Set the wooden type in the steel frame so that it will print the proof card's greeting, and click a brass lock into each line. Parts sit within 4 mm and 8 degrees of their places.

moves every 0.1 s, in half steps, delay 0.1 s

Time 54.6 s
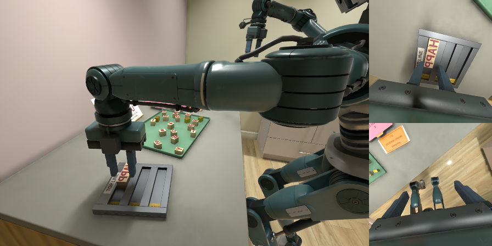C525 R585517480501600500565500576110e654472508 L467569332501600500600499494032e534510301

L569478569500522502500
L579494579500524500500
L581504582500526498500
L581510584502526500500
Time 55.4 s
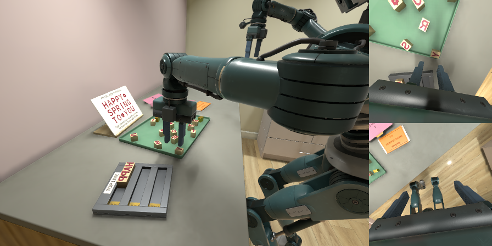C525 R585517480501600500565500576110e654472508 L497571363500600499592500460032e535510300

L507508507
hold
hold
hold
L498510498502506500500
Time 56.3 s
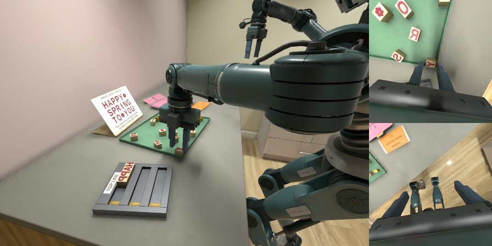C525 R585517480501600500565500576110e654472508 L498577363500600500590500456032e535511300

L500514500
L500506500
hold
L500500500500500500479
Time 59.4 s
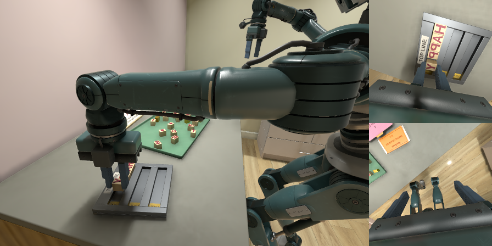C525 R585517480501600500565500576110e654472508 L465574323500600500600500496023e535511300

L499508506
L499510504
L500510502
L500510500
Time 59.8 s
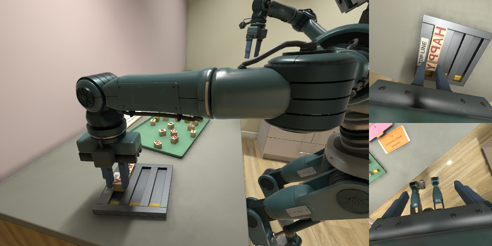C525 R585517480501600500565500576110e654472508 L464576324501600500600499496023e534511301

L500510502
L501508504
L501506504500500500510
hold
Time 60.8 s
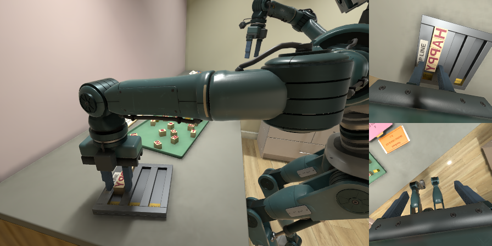C525 R585517480501600500565500576110e654472508 L464577325501600500600499496033e534511302

L503466509500498500500
L506452523500496500500
L514450555500490500500
L523460587500482500497
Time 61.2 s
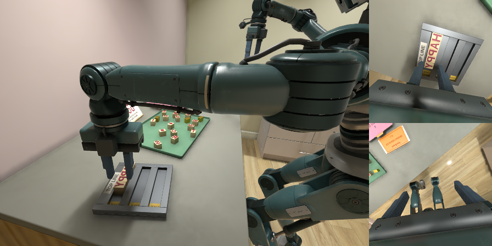C525 R585517480501600500565500576110e654472508 L466568331501600501600499500033e534510302

L529478613498478500500
L534492630500476500500
L536500637500474500500
L537502635502474500500
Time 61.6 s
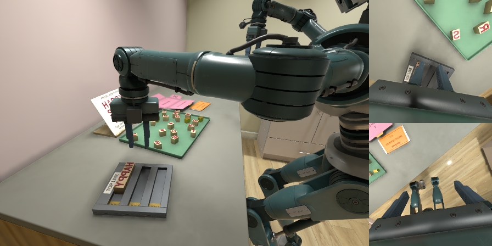C525 R585517480501600500565500576110e654472508 L473565358500600499598500518030e528509309

L536506639502474498500e459492568
L535510632500474498500e460488574
L530520613500478500500
L524528592502482500500
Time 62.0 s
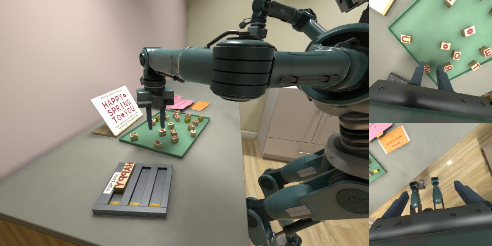C525 R585517480501600500565500576110e654472508 L480568387501600499593500536030e519508324

L514526557502488500500
L507516528502494500500
L503506509
hold
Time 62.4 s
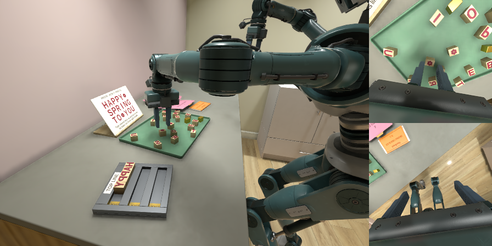C525 R585517480501600500565500576110e654472508 L482571395500600500591500541030e517509330

L500500500500500500500
hold
L500502498
L499506494
L498510489498498500500
L499516494
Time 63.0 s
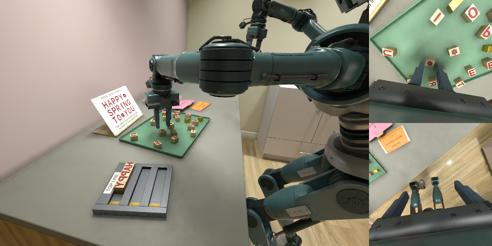C525 R585517480501600500565500576110e654472508 L482573394501600499591500542030e517509329

L500520498
L500520500
L500518500
L500514500
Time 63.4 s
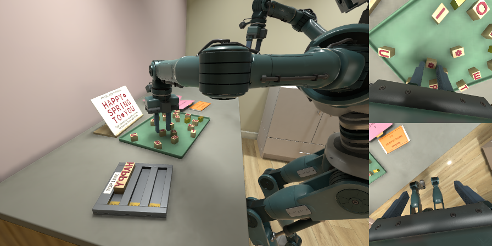C525 R585517480501600500565500576110e654472508 L482577393500600499591500542030e517511330

L500510502
hold
hold
L500500498500500500482
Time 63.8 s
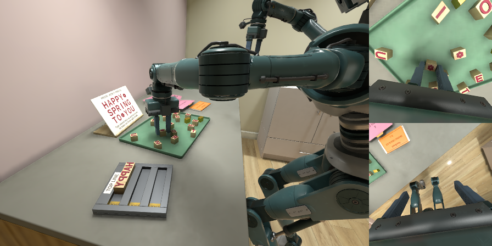C525 R585517480501600500565500576110e654472508 L482578394500600499591500542030e517511330

hold
hold
hold
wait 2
L500494500
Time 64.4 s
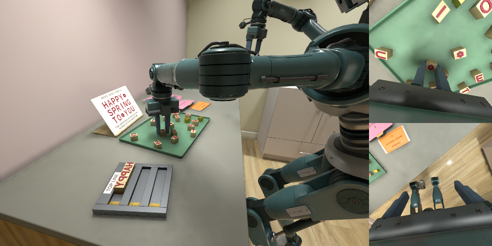C525 R585517480501600500565500576110e654472508 L482578394500600499591500542022e517511330

L500484500
L498468498
L496456489500502500500
L492458466500506500500
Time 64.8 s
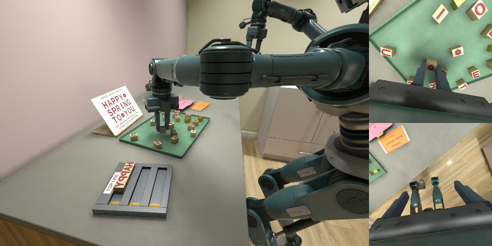C525 R585517480501600500565500576110e654472508 L481572393500600500591500542022e518510329

L486468441500510500500
L477484411500516500500
L471494389500520500500
L467500376500522500500
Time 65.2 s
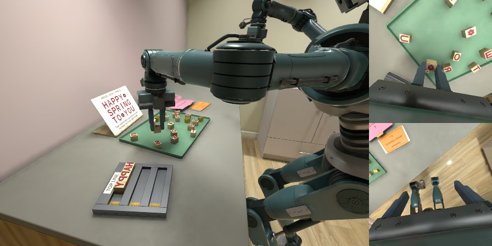C525 R585517480501600500565500576110e654472508 L477568374500600500595500531022e523509316

L468500374498524500500
L468500372498524500500
L468500374500524500500
L468500374500524502500
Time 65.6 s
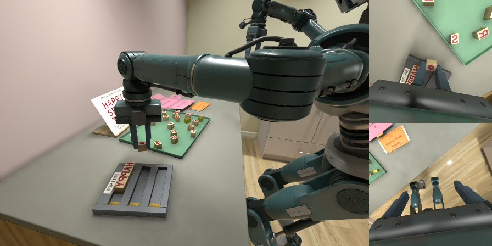C525 R585517480501600500565500576110e654472508 L470568346501600500599499513022e531510304

L471500379498522502500
L475504392498520500500
L479510415500516500500
L485520447500510500500
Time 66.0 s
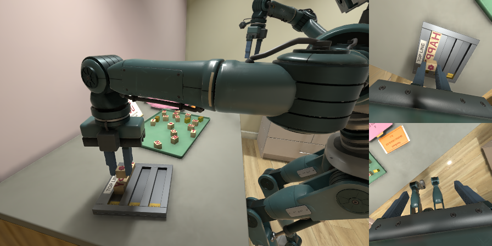C525 R585517480501600500565500576110e654472508 L465569323500600500600500499022e536510300

L493528472498506500500
L496526489
L498518498
hold
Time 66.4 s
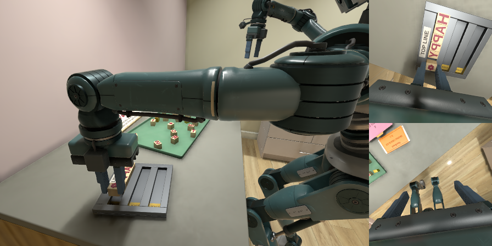C525 R585517480501600500565500576110e654472508 L464574319500600499600500496022e535511300

L502502502
hold
hold
hold
L500504502
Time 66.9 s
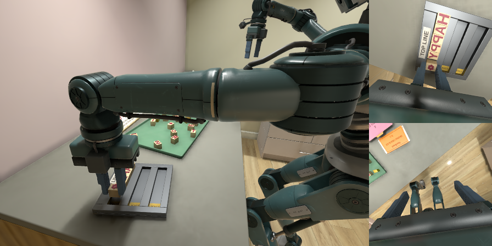C525 R585517480501600500565500576110e654472508 L464574319500600499600500496022e535511300

L499508504
L499510504
L502510502502500500500
L502510502
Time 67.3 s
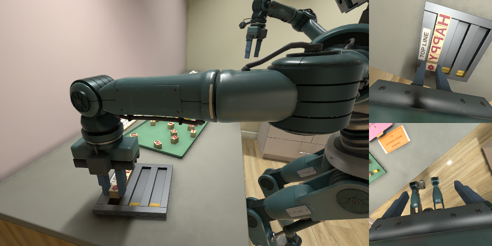C525 R585517480501600500565500576110e654472508 L464576320500600500600500496022e535511300

L500510502
L499510504
L499506504500500500510
hold
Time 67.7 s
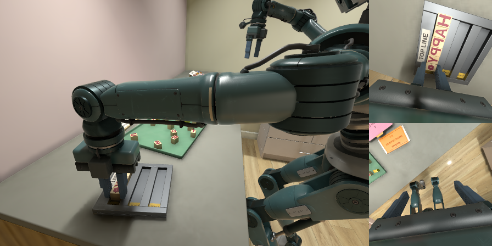C525 R585517480501600500565500576110e654472508 L464578320500600500600500496032e535511301

L500502500
hold
hold
hold
L500492500
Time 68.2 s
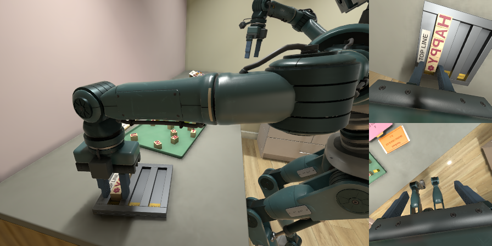C525 R585517480501600500565500576110e654472508 L464578320500600500600500496032e535511301

L502484502
L504466509500504500500
L506452523500512500500
L515452553500526500500
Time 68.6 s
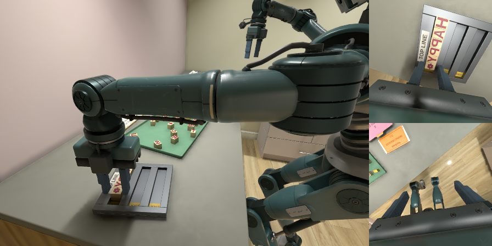C525 R585517480501600500565500576110e654472508 L465573322500600500600500494032e535511300

L526460584500540500500
L533476610500550500500
L537492624500558500500
Re502500500 L540504629500560500500e469492535
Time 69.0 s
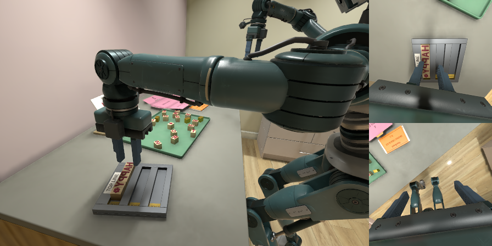C525 R585517480501600500565500576110e654472508 L471565345500600500590500457032e532510303

L538510627500558500500
L533518612500550500500
L529532587500540498500
L516528556502526498500
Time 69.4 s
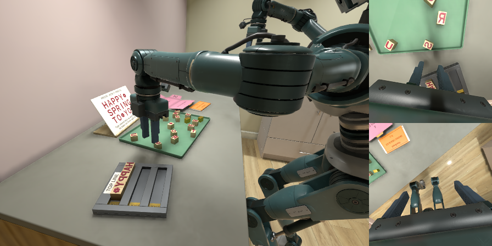C525 R585517480501600500565500576110e654472508 L478569368500600499570500428032e525509312

L509516528502514498500
L504506511
hold
L498500498500500500500
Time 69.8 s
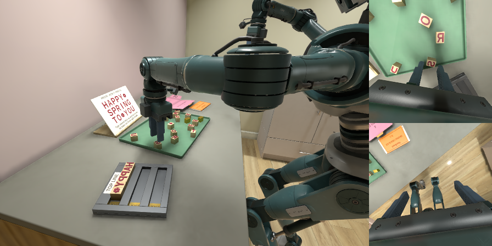C525 R585517480501600500565500576110e654472508 L480572373500600500563500422032e524510314

L498500498
L500502498
L499510496500502500500
L497518493498504502500
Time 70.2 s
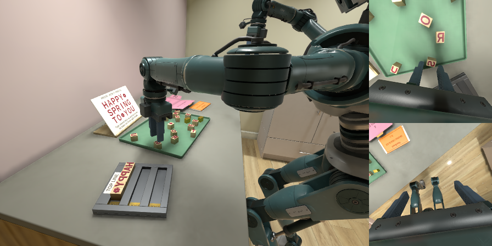C525 R585517480501600500565500576110e654472508 L479572373500600500562500422032e524510314

L497524495498504502500
L498524500500502500500
L500518500
L500512500
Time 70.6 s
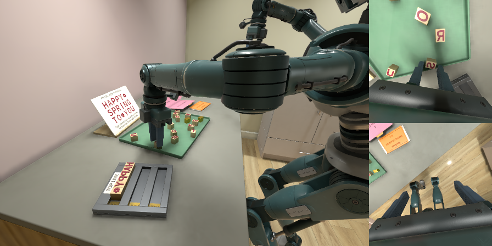C525 R585517480501600500565500576110e654472508 L479577372500600500561500421032e524511315

L500506500
hold
hold
L500500498500500500479
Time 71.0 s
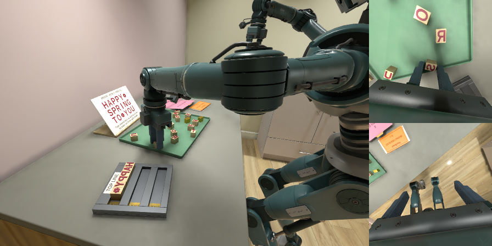C525 R585517480501600500565500576110e654472508 L479578372500600500561500421032e524511315

hold
hold
hold
hold
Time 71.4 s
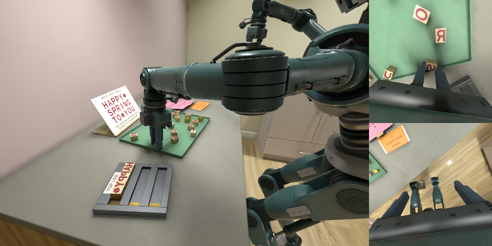C525 R585517480501600500565500576110e654472508 L479578372500600500561500421022e524511315

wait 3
L500494502
L498486500
L499468496500498500500
L498456489500492500500
L497458469500474500500
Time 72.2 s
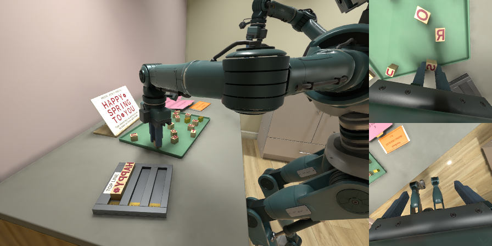C525 R585517480501600500565500576110e654472508 L479572371500600500563500422022e525510313

L494470444500454500500
L491484415500432500500
L488494398500418500500
L489502401500420500500
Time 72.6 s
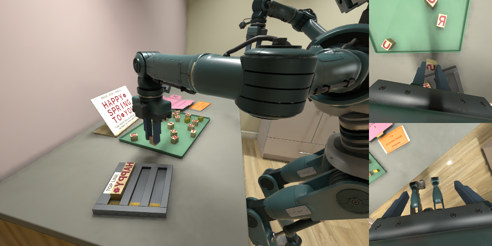C525 R585517480501600500565500576110e654472508 L477568357500600500588500452022e532510304

L491510415500432500500
L494522444500454500500
L497530473500476500500
L500526490
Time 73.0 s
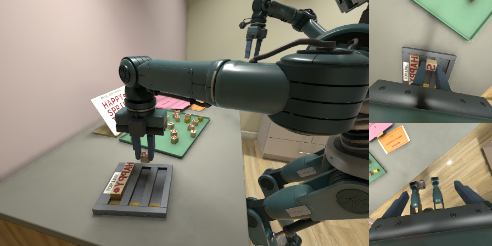C525 R585517480501600500565500576110e654472508 L476571342500600500600500494022e536511299

L500516498
hold
hold
hold
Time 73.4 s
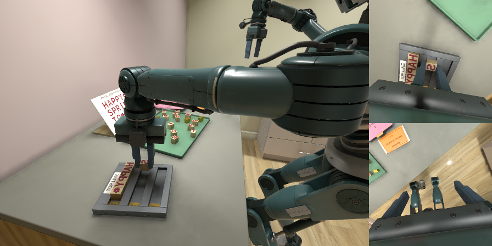C525 R585517480501600500565500576110e654472508 L476574341500600500600500496022e537511299

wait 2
L499504504
L499506506500498500500
L499508504
L500510502
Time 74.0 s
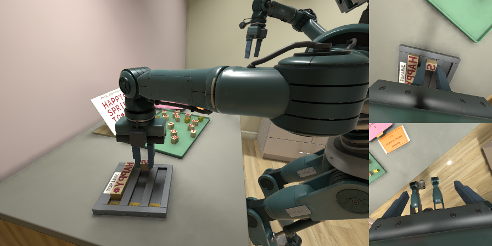C525 R585517480501600500565500576110e654472508 L476575342500600500600500497022e536511299

L500512502
L500512502
L500512502
L499508504500500500510
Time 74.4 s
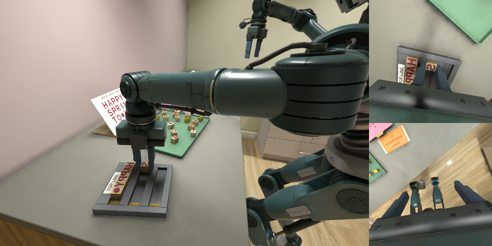C525 R585517480501600500565500576110e654472508 L476577342500600500600500497022e536511300

hold
hold
hold
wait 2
L500494500
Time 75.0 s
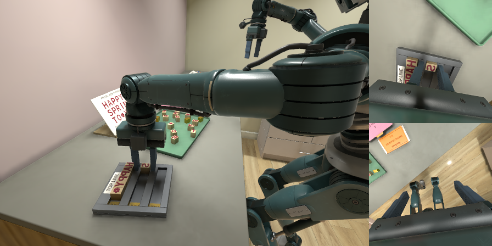C525 R585517480501600500565500576110e654472508 L476578343500600500600500497032e535511300

L502484500
L506466509500494500500
L513452521500484500500
L529452544500464502500
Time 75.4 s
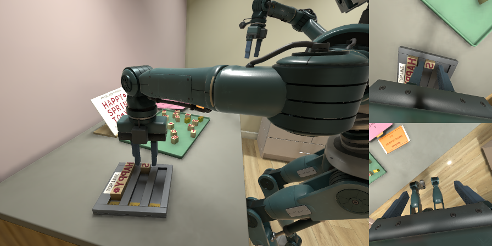C525 R585517480501600500565500576110e654472508 L477571345500600500600500502032e536510300

L545462567500446500500
L557478588500432500500
L564492597500424500500
Re502500500 L569500602500420500500e469492535
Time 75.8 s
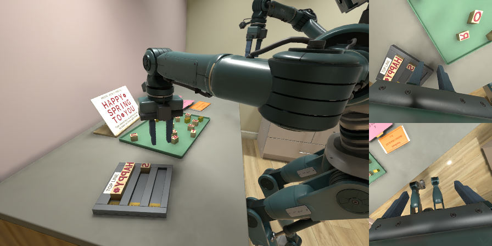C525 R585517480501600500565500576110e654472508 L489566363500600499587501548032e533510303

L567502601502420500500
L567502601502420500500
L566510597502422498500
L557522588502430498500
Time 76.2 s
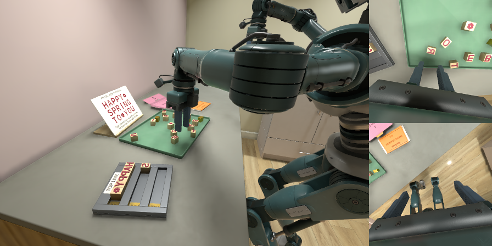C525 R585517480501600500565500576110e654472508 L503567385500600499545501589032e524509314

L545530569502444498500
L531526542502464498500
L515514521502482500500
L505506507500492500500
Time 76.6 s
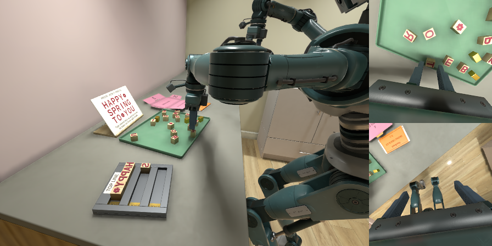C525 R585517480501600500565500576110e654472508 L510572396500600500518500598032e520510322

hold
L500500500
hold
L500502500
L498510498502506500500
L497518493502510500500
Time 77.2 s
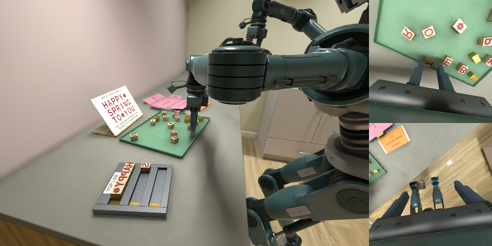C525 R585517480501600500565500576110e654472508 L510573396500600500518500598032e520510322

L497524493
L498526498e498500500
L500520500
L500510500
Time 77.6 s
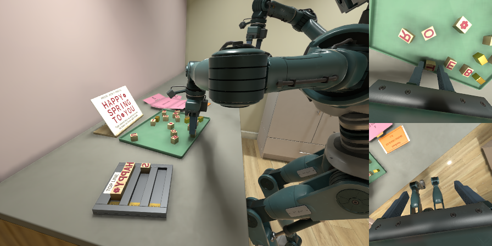C525 R585517480501600500565500576110e654472508 L510577395500600501521499598032e520511322

L500506500
hold
hold
L500500500500500500479
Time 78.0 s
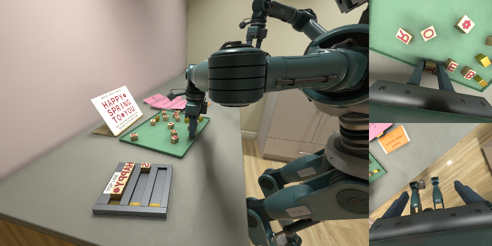C525 R585517480501600500565500576110e654472508 L510578395500600501521500598032e520511322

hold
hold
hold
hold
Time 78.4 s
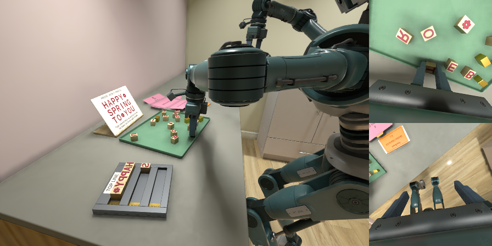C525 R585517480501600500565500576110e654472508 L510578395500600501521499598022e520511322

hold
L500494500
L500484500
L499468496500498500500
L497456491500494500500
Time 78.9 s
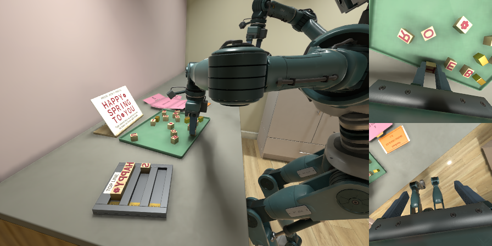C525 R585517480501600500565500576110e654472508 L510573394500600501520499598022e520510321

L490458476500478500500
L481470456500460500500
L469484434500440500500
L462494418500424500500
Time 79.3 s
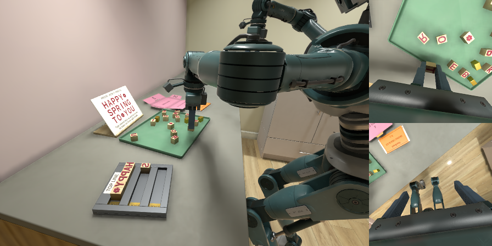C525 R585517480501600500565500576110e654472508 L505568383500600501484499599022e525509313

L459500409500418500500
L460500407498416500500
L460500407498414500500
L459500409500416500500
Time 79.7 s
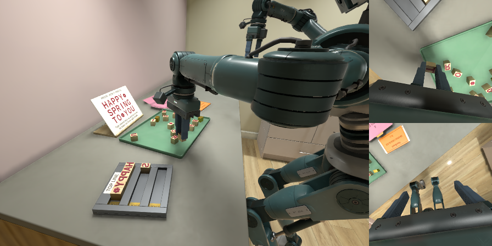C525 R585517480501600500565500576110e654472508 L497568365500600500433500574022e535510301

L459500409500416500500
L459500409500418500500
L465504423500430500500
L471508436500440502500
